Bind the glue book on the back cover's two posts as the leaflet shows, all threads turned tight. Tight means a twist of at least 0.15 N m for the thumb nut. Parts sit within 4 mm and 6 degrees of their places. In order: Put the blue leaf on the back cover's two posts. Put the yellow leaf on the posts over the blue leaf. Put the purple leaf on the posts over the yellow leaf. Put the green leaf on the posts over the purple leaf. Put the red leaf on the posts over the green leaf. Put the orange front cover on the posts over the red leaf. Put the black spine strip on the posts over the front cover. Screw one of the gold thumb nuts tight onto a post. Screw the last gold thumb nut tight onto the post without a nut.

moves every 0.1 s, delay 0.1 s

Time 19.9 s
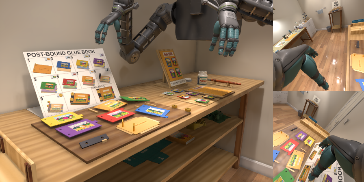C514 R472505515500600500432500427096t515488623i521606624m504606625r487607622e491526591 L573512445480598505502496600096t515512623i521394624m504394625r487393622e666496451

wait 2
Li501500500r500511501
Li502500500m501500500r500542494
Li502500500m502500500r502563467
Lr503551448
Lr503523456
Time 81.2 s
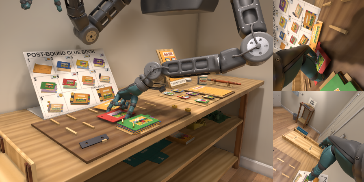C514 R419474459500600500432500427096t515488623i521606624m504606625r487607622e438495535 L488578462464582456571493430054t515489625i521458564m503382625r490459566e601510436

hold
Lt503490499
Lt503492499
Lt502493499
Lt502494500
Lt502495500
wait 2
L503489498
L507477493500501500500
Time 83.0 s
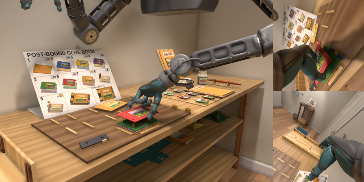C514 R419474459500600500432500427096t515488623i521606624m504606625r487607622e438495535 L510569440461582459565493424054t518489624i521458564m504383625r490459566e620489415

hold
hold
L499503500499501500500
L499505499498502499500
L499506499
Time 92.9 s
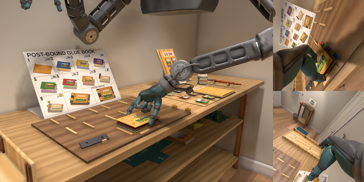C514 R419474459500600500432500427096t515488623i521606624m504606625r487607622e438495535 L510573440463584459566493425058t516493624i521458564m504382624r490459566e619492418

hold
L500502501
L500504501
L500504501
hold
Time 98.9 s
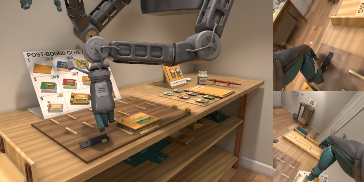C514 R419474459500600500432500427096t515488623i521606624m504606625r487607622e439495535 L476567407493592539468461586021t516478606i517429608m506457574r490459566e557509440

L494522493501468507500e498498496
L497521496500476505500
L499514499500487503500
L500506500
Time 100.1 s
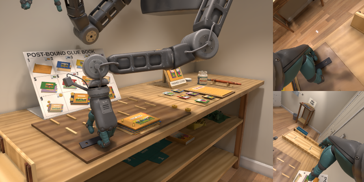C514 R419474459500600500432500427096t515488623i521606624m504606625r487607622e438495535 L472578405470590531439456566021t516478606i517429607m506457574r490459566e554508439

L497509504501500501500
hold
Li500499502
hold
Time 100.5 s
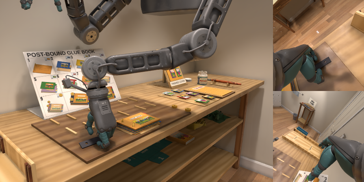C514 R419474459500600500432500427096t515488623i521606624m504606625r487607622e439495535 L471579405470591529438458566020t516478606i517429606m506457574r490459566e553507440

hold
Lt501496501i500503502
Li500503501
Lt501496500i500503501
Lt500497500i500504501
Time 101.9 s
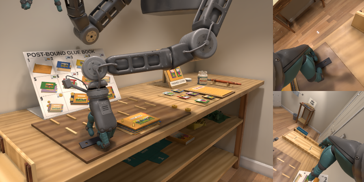C514 R420474459500600500432500427096t515488623i521606624m504606625r487607622e439495535 L472579404471591529437459566014t517472606i517432606m506456572r490459564e553507440

Lm500500497r500500497
Li500504500m501500497r500500497
Lm501500497r500500497
Lm500500497r500500497
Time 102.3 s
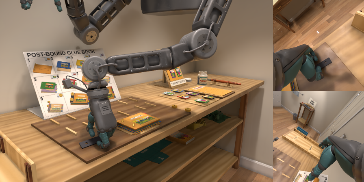C514 R420474459500600500432500427096t515488623i521606624m504606625r487607622e439495535 L472579404470591529437458566011t517470605i517432606m507456568r490459560e553507440

Lt500499500i500505500m500500497r500499497
Li501505500m500500497
Lm500500497r500499498
Lt501499499m500499498r500499499
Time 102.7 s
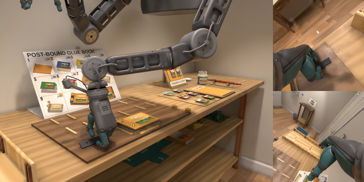C514 R419474459500600500432500427096t515488623i521606624m504606625r487607622e438495535 L472579404470591529438458566009t517470605i518434606m507456565r490458557e553507440

Li500504500r500499499
Lm500499499
Lt500499500
hold
Lt500499500i501504500
Lt500499500i500504500
Lt500499500
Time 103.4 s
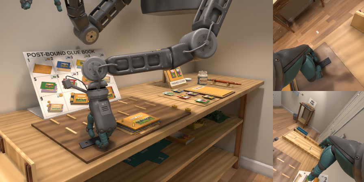C514 R419474459500600500432500427096t515488623i521606624m504606625r487607622e438495535 L471579405470591530438458566007t518468605i518437605m506455563r490457556e553507440

Lt500499500
Lt500498500i500503501
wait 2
Lt500499500i500503500
Lt500499500i500503500
Lt500499500i500503500
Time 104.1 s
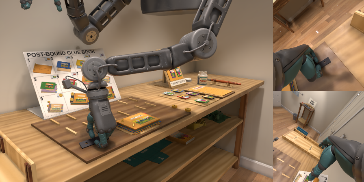C514 R419474459500600500432500427096t515488623i521606624m504606625r487607622e438495535 L471579405470590530438457566002t518465605i518440606m506455563r490457556e553507440

Lt500498500i500503500
hold
Li500503500
hold
Lt500499499
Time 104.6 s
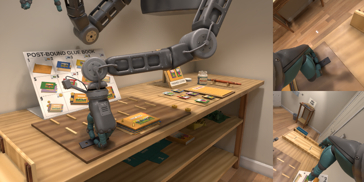C514 R419474459500600500432500427096t515488623i521606624m504606625r487607622e438495535 L471579405470590530439457566000t518463605i519442605m506455563r490457556e553507440

Lt500498499i500502500
hold
Lt500499500
Li500502501
Lt500499500
hold
Lt500498500i500502500
hold
Li500502500
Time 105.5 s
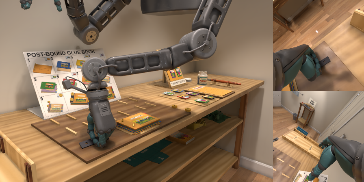C514 R419474459500600500432500427096t515488623i521606624m504606625r487607622e438495535 L471580405469590531439456566000t518460604i519446606m507455563r490457556e553507440

Lt500499500i500502500
Lt500499500
Lt500498500
Li500502500
hold
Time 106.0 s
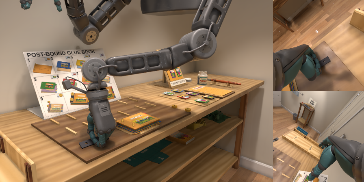C514 R419474459500600500432500427096t515488623i521606624m504606625r487607622e438495535 L471580405469590531439456566000t518459605i519447606m507455563r490457556e553507440

Lt500501501i500500501m500500501
L500501503501501500500t500500501m500500503r500501502
L500494503500505499500m500501504r500501503
L500486502498511498500t500498499i500501500m500501504r500501503
L499483500495523497500t501495497i501505498m500500502
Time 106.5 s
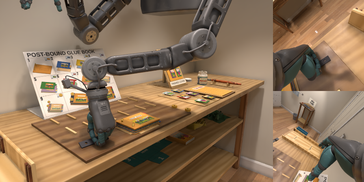C514 R419474459500600500432500427096t515488623i521606624m504606625r487607622e438495535 L471578406471590532442457569000t518460606i519446607m507456566r490458558e553507440

L498487500493533495500t501493496i501506497m500499499r500499499
L498491501491539495500t500496498i500504498m500500497r500499497
L498493502489540496500t500499500i500500501m500500497e513498484
L500494502489541498500m500500499r499500500e519499482
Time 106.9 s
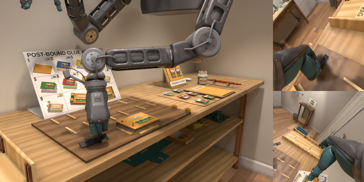C514 R419474459500600500432500427096t515488623i521606624m504606625r487607622e438495535 L471573407495596529482470594000t518459605i519448607m507456565r490457557e557507435

L500494503489541499500m500500502r500501502e522500482
L500494504489540501500i500502499m500500503r500501503e526500482
L501495505490540503500
L503495505490540504500
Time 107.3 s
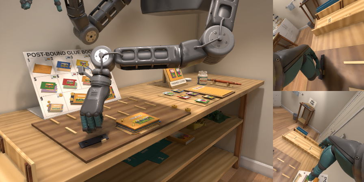C514 R419474459500600500432500427096t515488623i521606624m504606625r487607622e438495535 L471571408508599513537485592000t518459606i519447608m507456567r490459559e567506427

L504496506491540505500m500500501r500500501
L504499507493536506500
L505502507495529506500
L504503504497517504500
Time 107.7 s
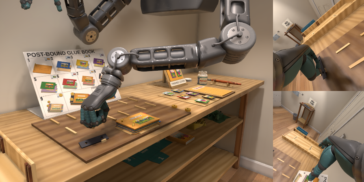C514 R419474459500600500432500427096t515488623i521606624m504606625r487607622e438495535 L473570410504600499577498564000t518459606i519447608m507456567r490459560e579504421

hold
L499500500
hold
hold
Lt500499501i500500502m500500501
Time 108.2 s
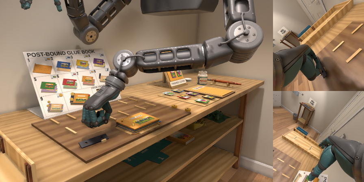C514 R419474459500600500432500427096t515488623i521606624m504606625r487607622e438495535 L474571411503600498580499559000t518459606i519447608m507456568r490458560e580504420

Lt500507509i498489512m499503510
Lt499526518i498471518m498490538r500501502
Lt499544516i501458514m498463553r500501504
Lt497542508i506461504m500439543r500501505
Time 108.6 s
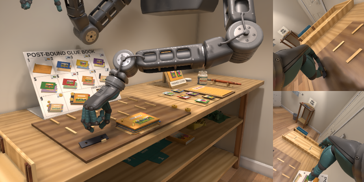C514 R419474459500600500432500427096t515488623i521606624m504606625r487607622e438495535 L473571411503600498580499559019t517475620i517426624m505455594r490459561e580504420

Lt500526500m501448519
Lt499512498i504491498r500500502
Lt499505498i502497499m501489499
Lt499503499m501496500
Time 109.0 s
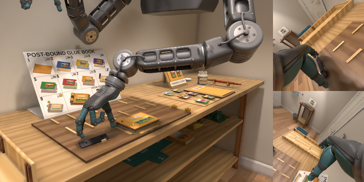C514 R419474459500600500432500427096t515488623i521606624m504606625r487607622e438495535 L473571411503600498580499560096t516511623i523395625m506396625r490460566e580504420

hold
Lt502493501i499493497m498493498
Lt502493502i499494498m498493499
Lt502493501i499494497m498493498
Lt501493501i500495498m499494499
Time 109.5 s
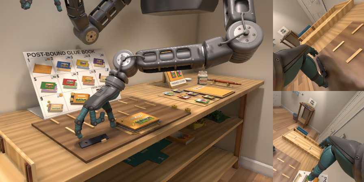C514 R419474459500600500432500427096t515488623i521606624m504606625r487607622e438495535 L473571411503600498580499560096t517507624i523390622m505389624r490460566e580504420

Li500495497m500494498
Lt500494500i500494497m500496499
Li500497499m500497500
Lt500498500i500497499m500498500
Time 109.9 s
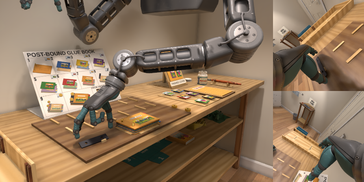C514 R419474459500600500432500427096t515488623i521606624m504606625r487607622e438495535 L473571411503600498580499560096t517498625i523385620m504381622r490460566e580504420

Li500497499m500498500
Lt500501500i500497498m500497499
Lt500501500
Li501495497
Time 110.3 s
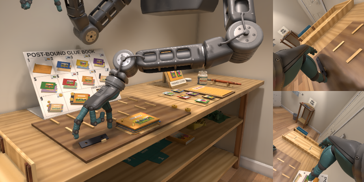C514 R419474459500600500432500427096t515488623i521606624m504606625r487607622e438495535 L473571411503600498580499560096t517498625i523381618m504378622r490460566e580504420

Lt500501500i501494496m500499500
L500501500i501494496
L499507500500501500500
L499515501501502500500i500499499e496499500
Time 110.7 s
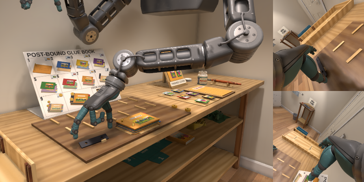C514 R419474459500600500432500427096t515488623i521606624m504606625r487607622e438495535 L473571411503600498580499559096t517499625i524374613m504377622r490460566e580504420

L499518501
L500515500
L500509500i500501501
Li500502501
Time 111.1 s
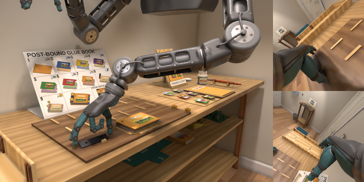C514 R419474459500600500432500427096t515488623i521606624m504606625r487607622e439495535 L473577411503600499581499558096t517499625i524374613m504377622r490460566e579504421

Li500501501
L500500500t500501500
Li500500501
Lt501494500i500499499m500507502
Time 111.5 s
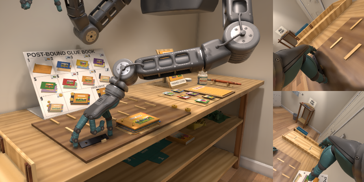C514 R419474459500600500432500427096t515488623i521606624m504606625r487607622e439495535 L473578411503600499581499558096t517499625i524374614m504377622r490460566e579504421

Lt502491500
Lt503488500i500497498m500507502
Lt503488500i500497498m500507502
Lt503493501m500507502
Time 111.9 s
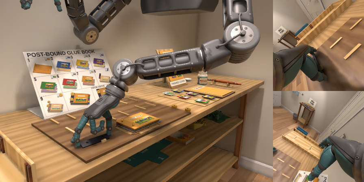C514 R419474459500600500432500427096t515488623i521606624m504606625r487607622e439495535 L473578411503600499581498558096t519492625i524375614m504384624r490460566e579504421

Li500498499
Li500499500
Lt502497501
Lt502499500i500499499
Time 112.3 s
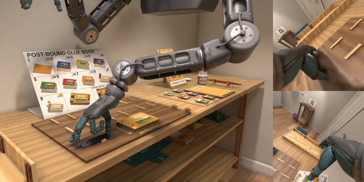C514 R419474459500600500432500427096t515488623i521606624m504606625r487607622e439495535 L473578411503600499581498558096t520492626i524373613m504385624r490460566e579504421

Lt501501500i499500500
Lt501504499i500500501m500505501
Lt500505499
hold
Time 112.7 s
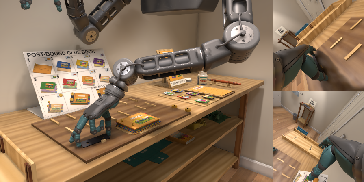C514 R419474459500600500432500427096t515488623i521606624m504606625r487607622e439495535 L473578411502600499581499558096t521496625i524373613m504387625r490460566e579504421

Lt500496500i500498499
hold
hold
L501500500t499496501i500501501
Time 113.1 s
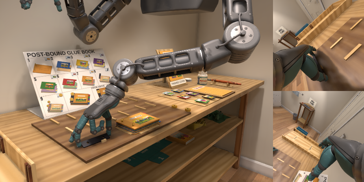C514 R419474459500600500432500427096t515488623i521606624m504606625r487607622e439495535 L473578411502600499581499558096t521495625i524372612m504388625r490460566e579504421

L501499499t499496501
Lt499495501
Lt499496501i500499500
Lt498497501
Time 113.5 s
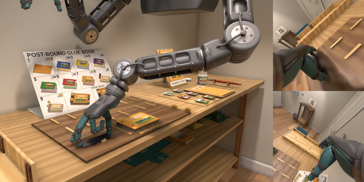C514 R419474459500600500432500427096t515488623i521606624m504606625r487607622e439495535 L473577411503600499581499558096t521494626i524373613m504387625r490460566e579504421

Lt498498500i500498499
Lt498499499
hold
hold
